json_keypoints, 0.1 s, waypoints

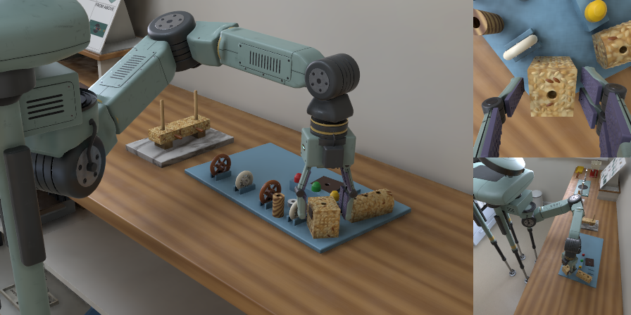R 614 -226 57, 0 0 -100, 86 -51 0, 66. Base. Camera -169 -967 632, 56 72 -41, 79 -62 1
{"arm": {"points": [614.3, -225.9, 177.2, 577.3, -203.8, 57.2, 651.2, -247.9, 57.2]}, "base": [0.0, 0.0, 0.000]}

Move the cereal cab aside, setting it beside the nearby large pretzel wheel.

{"arm": {"points": [614.4, -225.8, 177.0, 588.1, -210.2, 57.1, 640.5, -241.5, 57.0]}, "base": [0.1, -0.2, 0.000]}
